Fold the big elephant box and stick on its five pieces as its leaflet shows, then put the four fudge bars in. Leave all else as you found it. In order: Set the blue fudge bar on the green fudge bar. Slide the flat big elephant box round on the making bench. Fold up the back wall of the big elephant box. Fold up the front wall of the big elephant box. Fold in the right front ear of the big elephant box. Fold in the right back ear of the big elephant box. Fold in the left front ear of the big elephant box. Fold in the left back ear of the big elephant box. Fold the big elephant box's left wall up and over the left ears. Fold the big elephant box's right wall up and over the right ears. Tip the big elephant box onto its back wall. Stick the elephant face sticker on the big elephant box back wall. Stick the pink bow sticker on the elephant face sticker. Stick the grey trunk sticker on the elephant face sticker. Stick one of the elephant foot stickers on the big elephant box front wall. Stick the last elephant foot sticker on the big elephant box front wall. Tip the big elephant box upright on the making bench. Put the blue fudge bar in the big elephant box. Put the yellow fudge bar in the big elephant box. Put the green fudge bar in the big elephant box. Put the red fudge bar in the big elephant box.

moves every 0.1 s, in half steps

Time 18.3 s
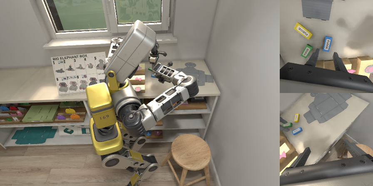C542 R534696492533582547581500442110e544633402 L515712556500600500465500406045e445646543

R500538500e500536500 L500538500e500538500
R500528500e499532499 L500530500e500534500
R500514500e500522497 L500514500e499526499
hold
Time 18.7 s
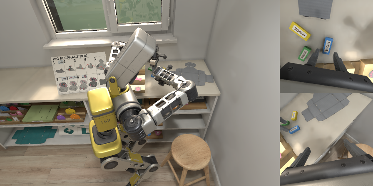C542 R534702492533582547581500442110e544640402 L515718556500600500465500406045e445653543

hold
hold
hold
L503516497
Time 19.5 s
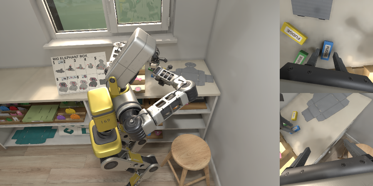C542 R534702492533582547581500442110e544640402 L516727555500600500466500406045e447655543

L501534499
L501520499
hold
L500500500
L500500500500500500482
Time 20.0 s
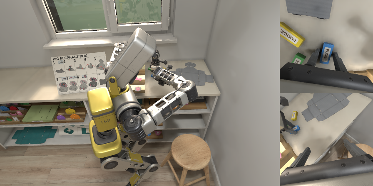C542 R534702492533582547581500442110e544640402 L517731555500600500466500406045e448656543

hold
hold
L500500500500500500496
hold
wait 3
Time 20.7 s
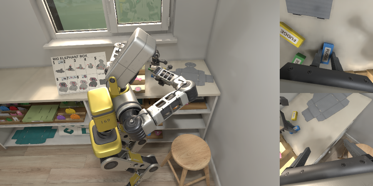C542 R534702492533582547581500442110e544640402 L517731555500600500466500406029e448656543

L499476501
L499454507500502500500
L493452531500514500500
L487468559500526500500
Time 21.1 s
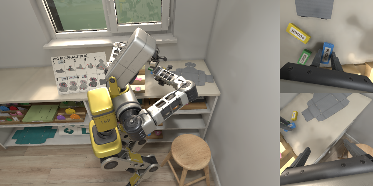C542 R534702492533582547581500442110e544640402 L516724557500600500462500407029e447655543

L483484577500534500500
L482496581500536500500
L482504581500536500500
L485508576500534500500
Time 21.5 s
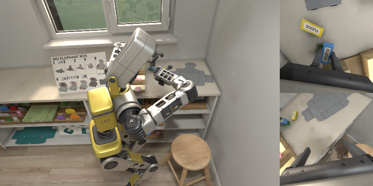C542 R534702492533582547581500442110e544640402 L512722574500600499440499420029e448655543

L491520548503522500500e518502498
L496532519e511502500
L500524503
L500510500500500500513
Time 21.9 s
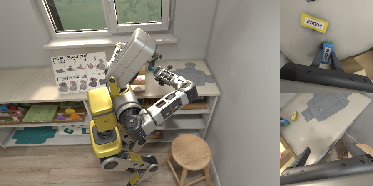C542 R534702492533582547581500442110e544640402 L511727580500600500433500426029e451656543

hold
L500500500
hold
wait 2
L501474499
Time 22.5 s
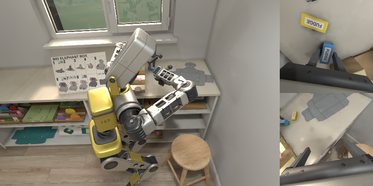C542 R534702492533582547581500442110e544640402 L511727580500600500433500426042e451656543

L506446497
L526432486500490500500
L550438473499478501517
L572454460499468501500
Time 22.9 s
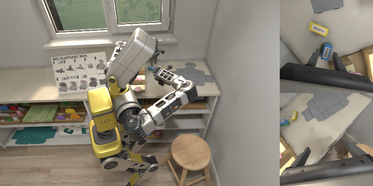C542 R534702492533582547581500442110e544640402 L516715578500600500439500421058e453653543

L583474454500464500534
L583490454500464500500
L580502457500466500522
L578518457500468500500
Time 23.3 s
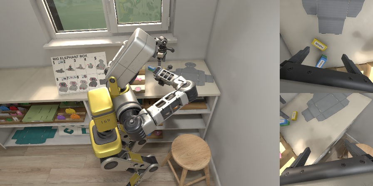C542 R534702492533582547581500442110e544640402 L534711568500600500461500408110e468651540

L576532459500472500500
L554544471500482500500
L528548485501492499500
L508532497
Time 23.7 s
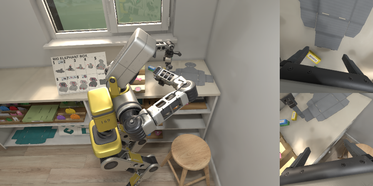C542 R534702492533582547581500442110e544640402 L545720562499600500475500403110e479655535

L504512498
L500500500500500500500
hold
hold
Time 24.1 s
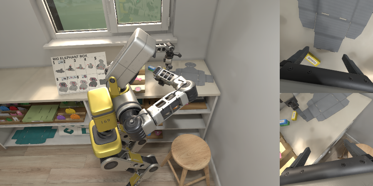C542 R534702492533582547581500442110e544640402 L546721562500600500475500403110e480655535

L500500500
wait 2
L500520500
L500538500
L501544501
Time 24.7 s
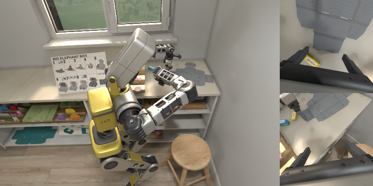C542 R534702492533582547581500442110e544640402 L546725562500600500475500403110e480657535

L501536501
L500528500
L500524500500502500500
L500514500
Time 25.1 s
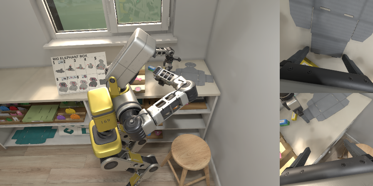C542 R534702492533582547581500442110e544640402 L546732562500600500475500403110e481661534

hold
hold
L500502500500500500495
L499500501
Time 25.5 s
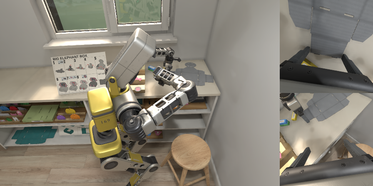C542 R534702492533582547581500442110e544640402 L546732562500600500474500403105e481661534

L499500501500498500495
L494500497500500500500
L475500488500508500495e470484518
L451500479500514500500
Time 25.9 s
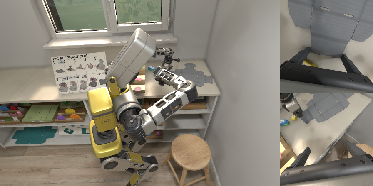C542 R534702492533582547581500442110e544640402 L542732560500600500471500404102e478659536

L435500473500518500495
L434500469500520500500
L434500469499522501500
L435500467499522501500
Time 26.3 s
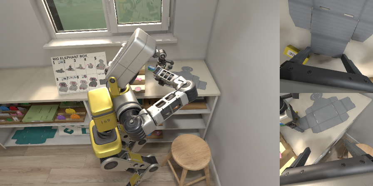C542 R534702492533582547581500442110e544640402 L528732554500600500457500410102e462656542

L435500467500522500500
L436500466500522500500
L439500466499520501500
L446500470499518501500
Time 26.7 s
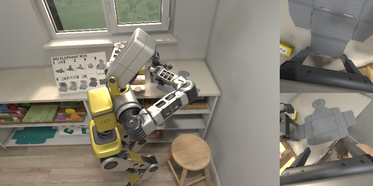C542 R534702492533582547581500442110e544640402 L516732547500600500445500416102e447656544

L467500480500512500500
hold
L500500500
hold
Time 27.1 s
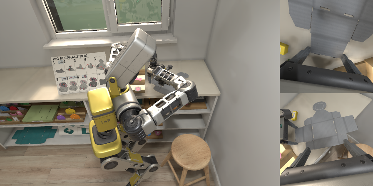C542 R534702492533582547581500442110e544640402 L512732545500600500441500420102e443657544

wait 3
R501500499 L503500500 B500500501
B500500503
R503500497 L504500498 B500500505
R503500497 L506500497500502500500 B500500506
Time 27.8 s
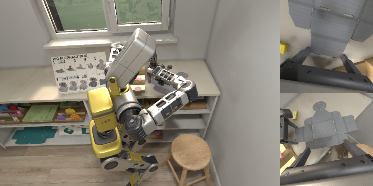C542 R534702492533582547582500442110e544640402 L511732545500600500442500419102e442657543

R504500496500502500500 L507500495 B500500507
R507500493500504500500 L510500495500502500500 B500500509
R508500491 L513500495500502500500 B500500510
R510500490500504500500 L515500492500504500500 B500500512
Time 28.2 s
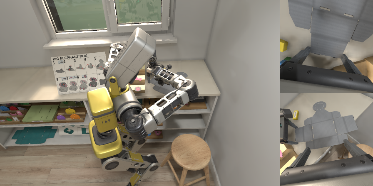C542 R533702493532582547582500443110e545640404 L510732546500600500442500418102e441657543

R512500490500504500500 L518500492500504500500 B500500513
R512500487500504500500 L519500491500504500500 B500500514
R514500485500504500500 L524500489500506500500 B500500515
R515500484500506500500 L525500488500506500500e528492499 B500500517
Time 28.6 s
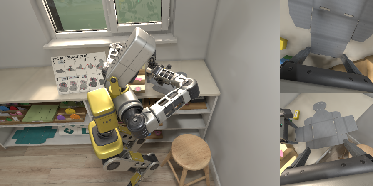C542 R532702494532582548583500444110e547640405 L509732546500600500443500418102e440657543

R516500485500506500500 L528500488500506500500 B500500518
R516500482500506500500 L529500489500506500500 B500500519
R519500479499506499500 L532500486500506500500 B500500520
R522500479500508500500 L533500485500506500500 B500500521
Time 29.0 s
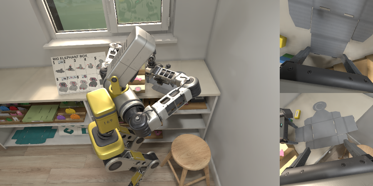C542 R532702494532582548583500445110e549639408 L508732547500600500443500418102e439655542

R522500479500508500500 L536500484500508500500 B500500521
R523502478500508500500 L538500483500508500500 B500500522
R523500478500508500500 L538500483500508500500 B500500523
R525500476500510500500 L539500484500508500500 B500500524
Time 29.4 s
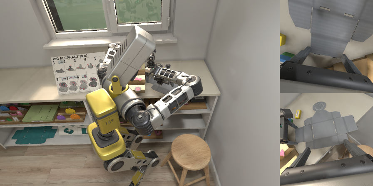C542 R531702495531582548584500445110e552639410 L507732547499600500444500417102e439655541

R524500474500510500500 L540500483500510500500 B500500524
R527500473500510500500e510488477 L542500481500510500500 B500500524
R527500473500508500500e509490478 L545500481499510499500 B500500525
R527500473500508500500 L545500481499510499500 B500500525
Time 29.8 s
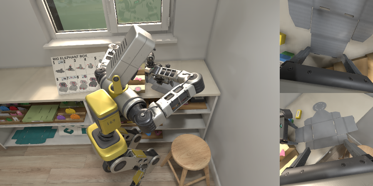C542 R531702496531582549584500446110e554637413 L506732548500600499444499417102e438656539

R526500472500510500500 L545500481501510499500 B500500525
R527500473499510499500 L546500480501508499500 B500500525
R527500473499510499500 L546500480500508500500 B500500525
R527500473500510500500 L546500480500510500500e546494491 B500500525
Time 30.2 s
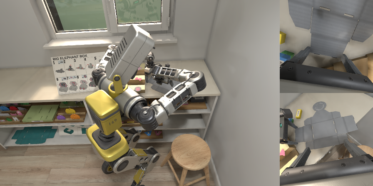C542 R530702496531582548584500446110e557637416 L506732548500600500445500417102e437656537

R529500472500510500500 L545500481500510500500e546494491 B500500525
R529500472500510500500 L545500481500510500500e544500491 B500500525
R527500473500510500500 L545500481500510500500 B500500524
R527502473500510500500 L546500480500510500500 B500500523
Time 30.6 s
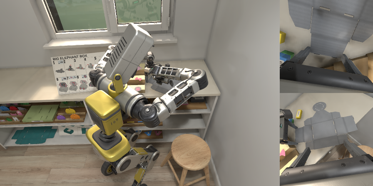C542 R530702496531582548584500446110e560636418 L506732548500600500445500417102e438656534

R527502473500510500500 L546500480500510500500 B500500523
R526500475500510500500 L543500483500508500500 B500500522
R526498475500508500500 L540500483500508500500 B500500522
R523500475500508500500 L540500483500510500500 B500500521
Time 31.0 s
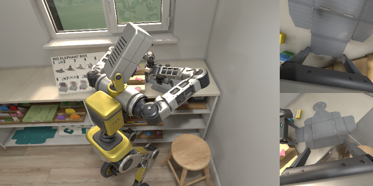C542 R531702496531582549584500446110e563636421 L506732548500600500445500417102e439657531

R525500476500508500500 L540500483500510500500 B500500520
R525500476500508500500e509492478 L539500484500508500500 B500500519
R523500478500508500500 L536500484501508499500 B500500518
R520500478500508500500 L535500486501508499500 B500500516
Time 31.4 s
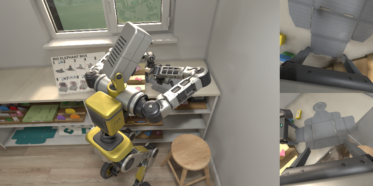C542 R531702495531582549584500445110e564635422 L507732547500600500444500417102e440658528

R519500479497508500500 L533500485500506500500 B500500515
R519500482497508500500 L532500486500506500500 B500500514
R518500484500506500500 L528500488500506500500 B500500513
R516500485500506500500 L526500489500506500500 B500500512
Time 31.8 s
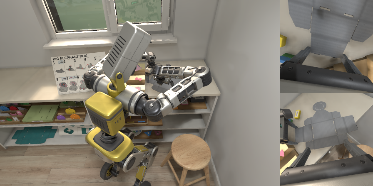C542 R532702495532582548583500444110e566636424 L508732547500600500444500417102e441659525

R514500485 L524500489500506500500 B500500511
R512502487500504500500 L521500492 B500500509
R512500487500504500500 L518500492500504500500 B500500507
R511500488500504500500 L518500492500504500500 B500500506
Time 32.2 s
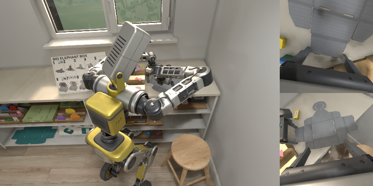C542 R532702494532582547583500444110e567636424 L509732547500600500443500418102e442660523

R510500493500504500500 L515500492 B500500504
R508500494 L513500495500502500500 B500500503
R505500494500502500500 L508500497
R504500496 L506500497500502500500
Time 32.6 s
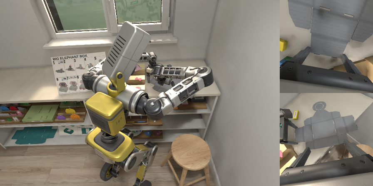C542 R533702493533582547582500443110e568636423 L510732546500600500442500418102e444660522

R503500497 L506500497
hold
hold
R500500500
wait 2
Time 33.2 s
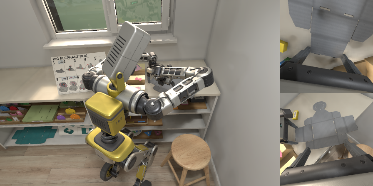C542 R533702493533582547582500443110e568636423 L511732546500600500442500419102e445660522

R522508532506500497500 L503500494
R544516565510500493500 L505498488500502500500
R556522581511500491500 L507498490
R558520584514500491500e491524527
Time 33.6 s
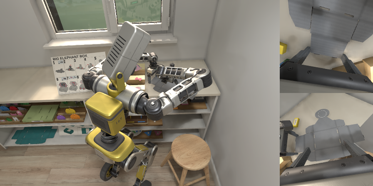C542 R542706506537577552582500443110e568640426 L512731544500600500441500419102e445660522

R560520585515500490500e488524530
R559520587515500490500e487526532
R559522587515500490500e486532533
R560520588515500490500e483532533
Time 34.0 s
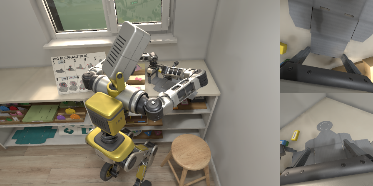C542 R555710524542568560582500442110e566645432 L512731544500600500441500419102e445660522

R559520587515500490500e477536539
R559520587515500490500e475540539
R559520587515500490500e469544542
R559520587515500490500e464550545
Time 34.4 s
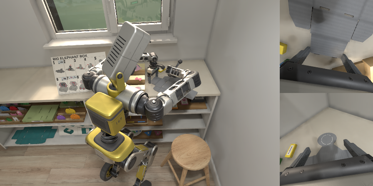C542 R568715543547559566581500442110e560654441 L512731544500600500441500419102e445660522

R556520584515500490500e452550549
R553522579514500491500
R536532555510500493500
R518542528506500497500
